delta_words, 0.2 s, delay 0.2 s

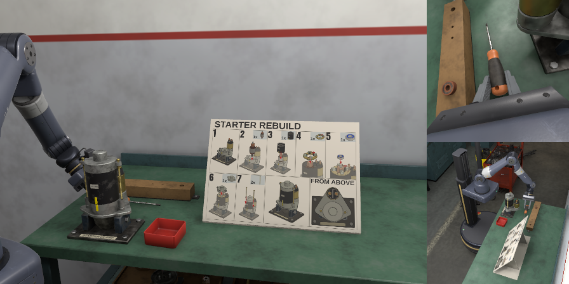R -343 476 1064, 64 76 -9, -14 0 -99, 33. Camera 495, -1 27 96, 100 2 0

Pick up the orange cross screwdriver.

R right 1 up 6 away 1 close 33
